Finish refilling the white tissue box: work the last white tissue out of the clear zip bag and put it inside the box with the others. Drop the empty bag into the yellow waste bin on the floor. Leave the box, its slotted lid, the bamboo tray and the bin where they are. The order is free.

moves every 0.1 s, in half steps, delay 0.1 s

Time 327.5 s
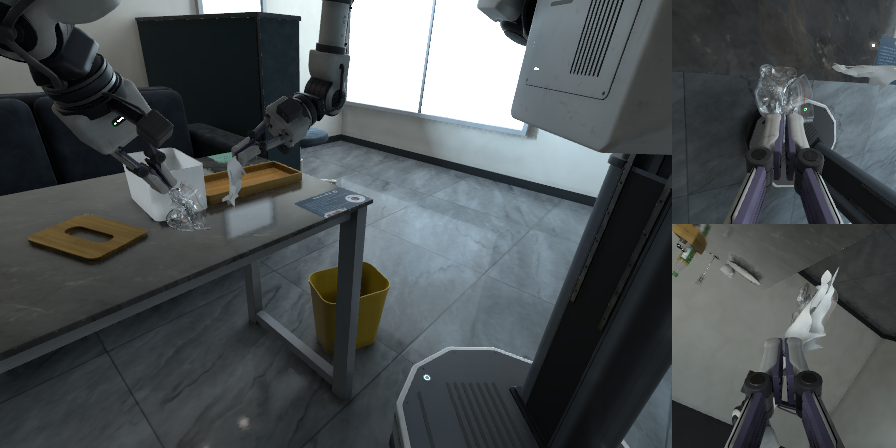C526 R460542404435538434572557461002e513444437 L442540365516586548555452568002e507463334

hold
hold
hold
hold
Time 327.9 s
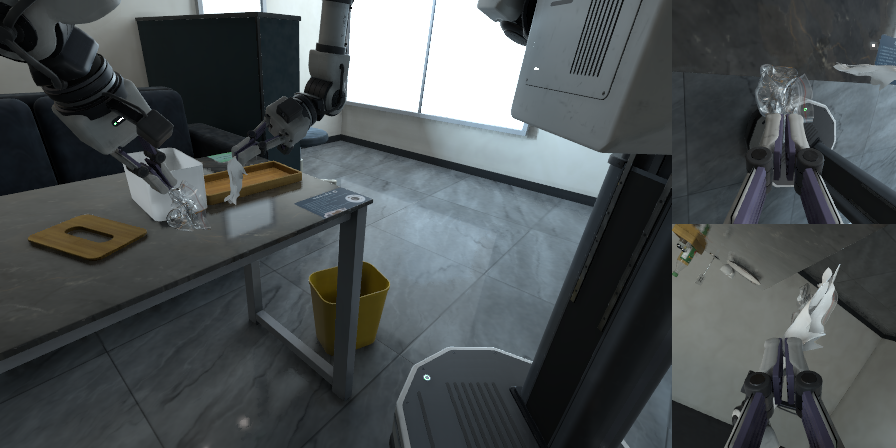C526 R460542404435538434572557461002e513444437 L442540365516586548555452568002e507463334

hold
hold
hold
hold
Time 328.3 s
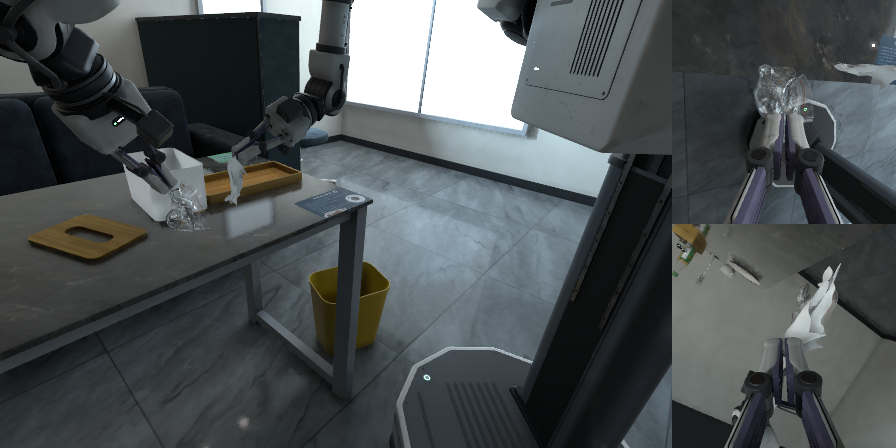C526 R460542404435538434572557461002e513444437 L442540365516586548555452568002e507463334

hold
hold
hold
hold
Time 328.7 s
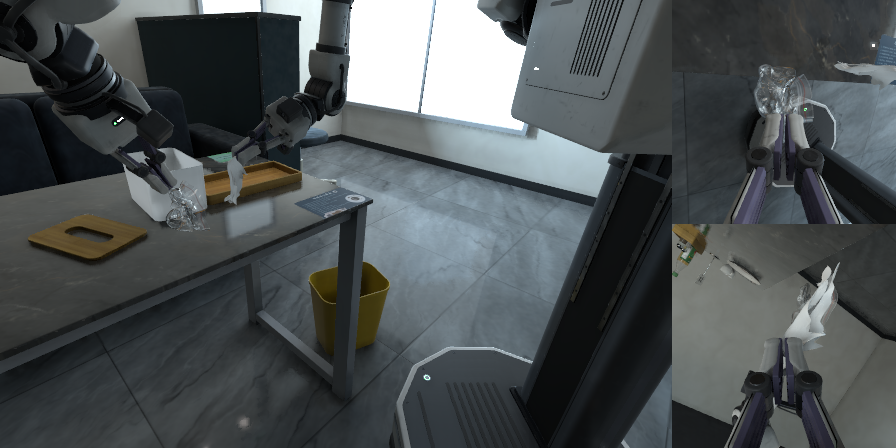C526 R460542404435538434572557461002e513444437 L442540365516586548555452568002e507463334

hold
hold
hold
hold
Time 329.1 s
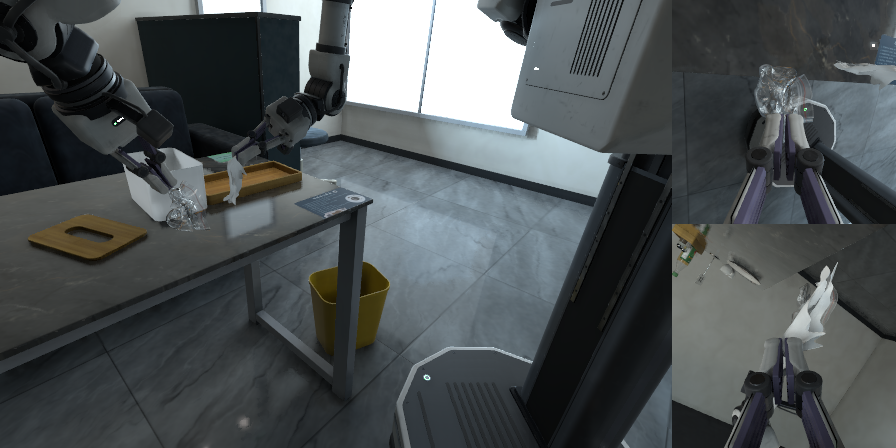C526 R460542404435538434572557461002e513444437 L442540365516586548555452568002e507463334

hold
hold
hold
R478478521507508492500
R454460545514516482500
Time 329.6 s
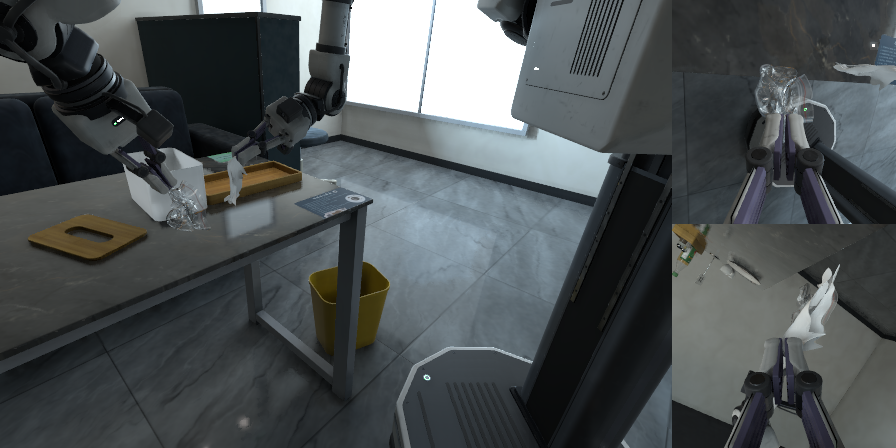C526 R460542404435538434572557461002e513444437 L442540365516586548555452568002e507463334

R441448557518520477500
R441452557516520475500
R439460556516520475500
R435470557518520477500
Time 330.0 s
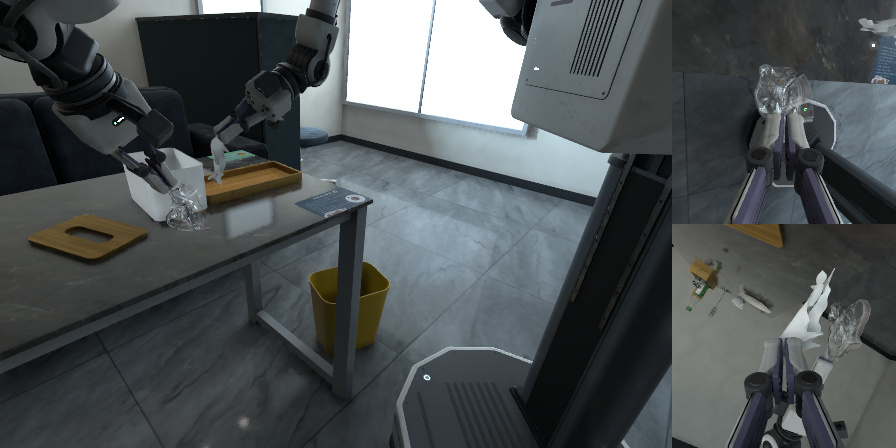C526 R450534414434552446575551458002e518433442 L442540365516586548555452568002e507463334

R431480557516518478500
R429488556516518481500
R431494555516518481500
R436498551514518482500
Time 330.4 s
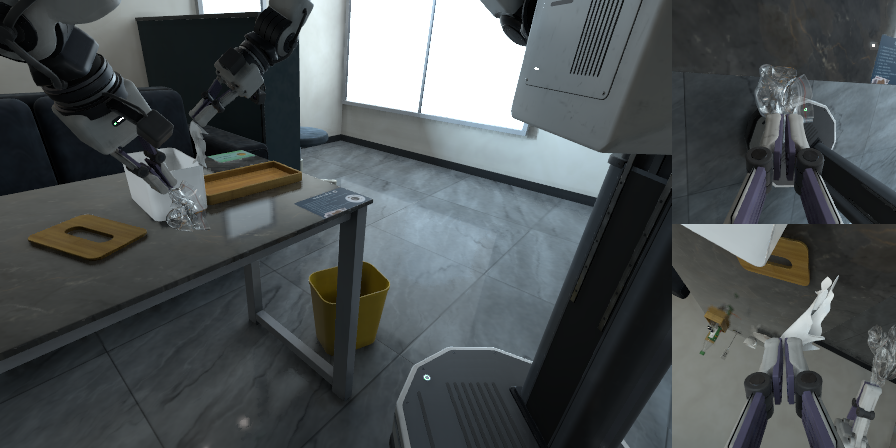C526 R434530426439569461578542453002e518431448 L442540365516586548555452568002e507463334

R437498550514516485500
R441498547512514486500
R441500547514514485500
R439502551514516482500
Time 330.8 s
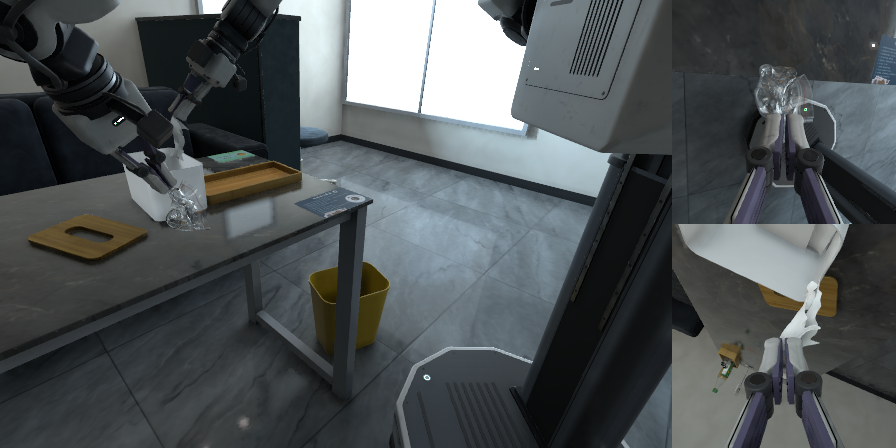C526 R421529436444578472578537449002e514439451 L442540365516586548555452568002e507463334

R443502551514516485500
R465502534510512490500
R490500513
hold
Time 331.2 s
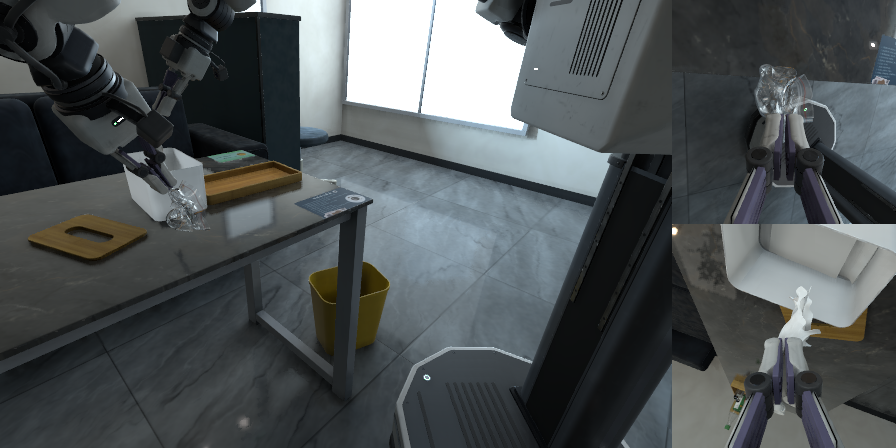C526 R411530444450585482577534445002e510447453 L442540365516586548555452568002e507463334

R506496498
hold
hold
hold
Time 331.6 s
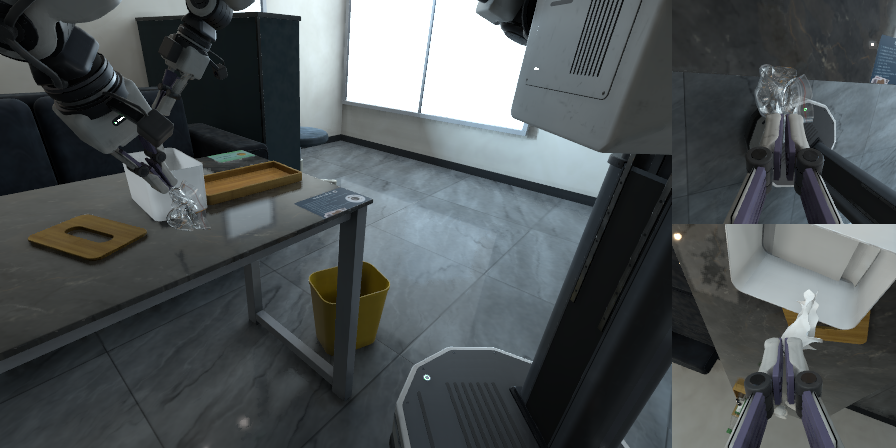C526 R412530444450585483576534445002e510448452 L442540365516586548556452568002e507463334

R504500499
R504500499
hold
hold
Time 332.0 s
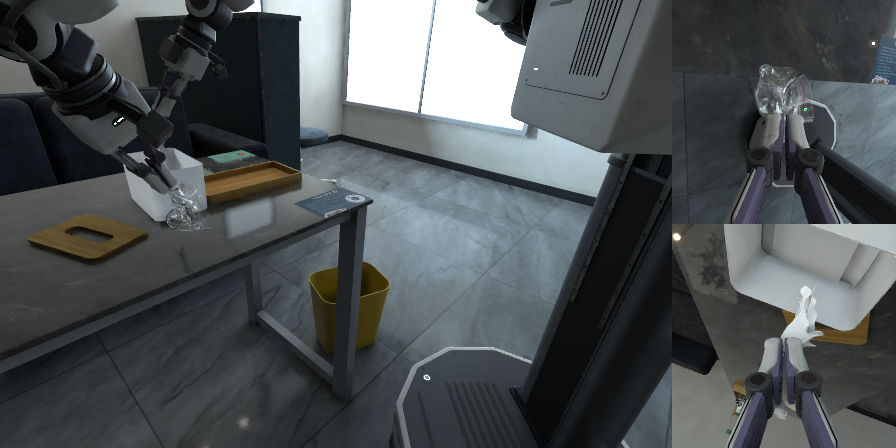C526 R412530444450585483576534445002e510448452 L442540365516586548555452568002e507463334

hold
hold
hold
hold
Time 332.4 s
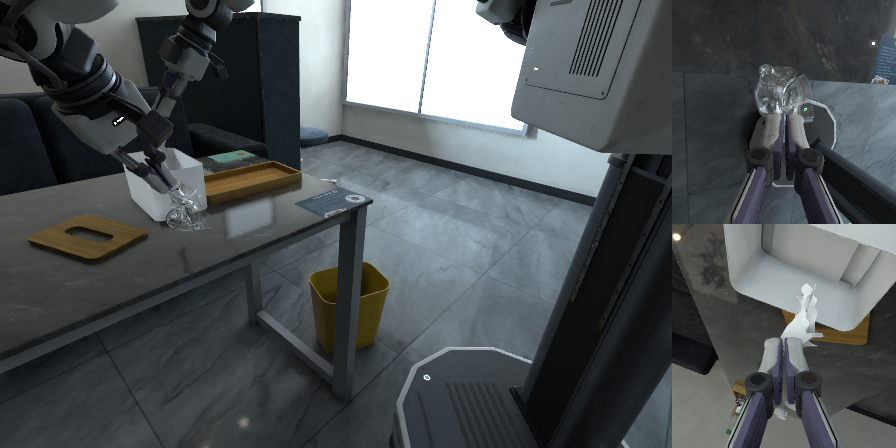C526 R412530444450585483576534445002e510448452 L442540365516586548555452568002e507463334

hold
hold
hold
hold
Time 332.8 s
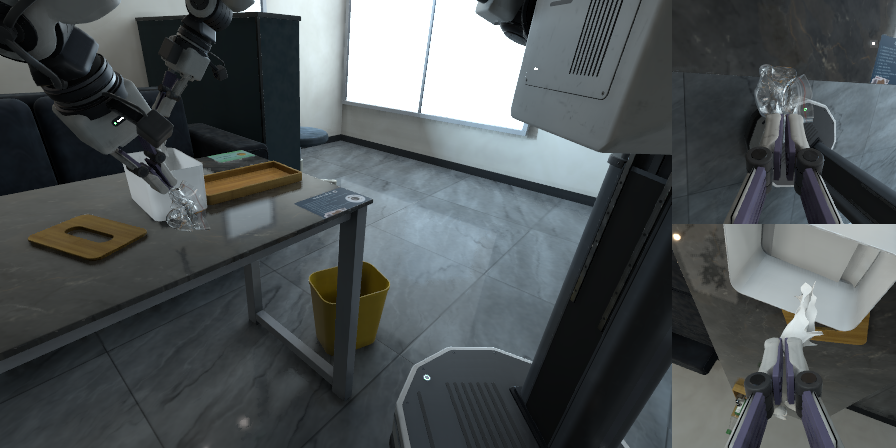C526 R412530444450585483576534445002e510448452 L442540365516586548555452568002e507463334

hold
hold
hold
hold
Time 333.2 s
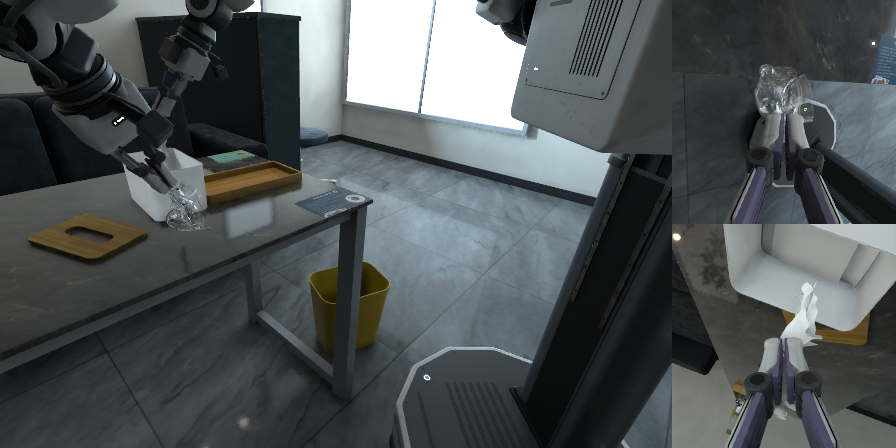C526 R412530444450585483576534445002e510448452 L442540365516586548555452568002e507463334

hold
hold
hold
hold
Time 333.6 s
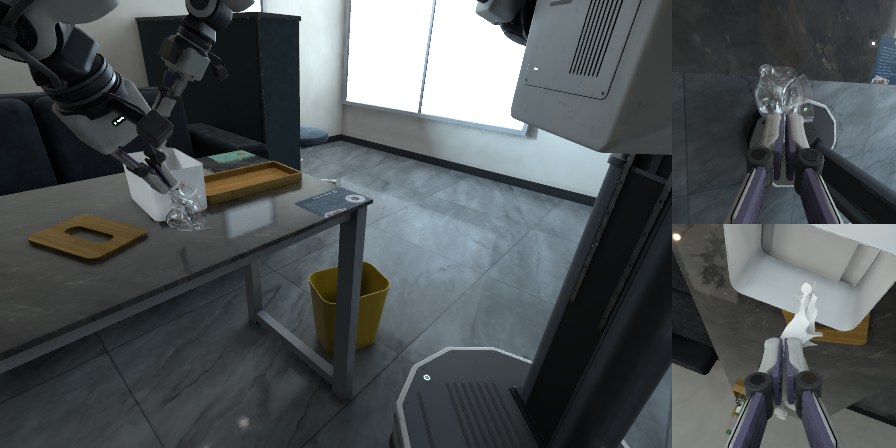C526 R412530444450585483576534445002e510448452 L442540365516586548555452568002e507463334

hold
hold
hold
hold
